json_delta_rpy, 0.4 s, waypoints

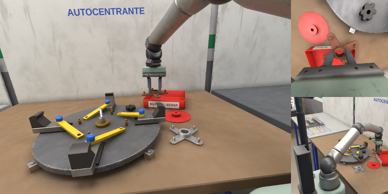R 685 227 102, 0 0 -100, 30 95 0, 39. Camera -4 332 287, 95 -8 -30, -9 -99 -5

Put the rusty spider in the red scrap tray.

{"arm": {"position": {"x": 71.6, "y": -84.6, "z": -16.3}, "rotation": {"roll": 0.1, "pitch": -0.1, "yaw": 18.2}, "grip": 0.00}}
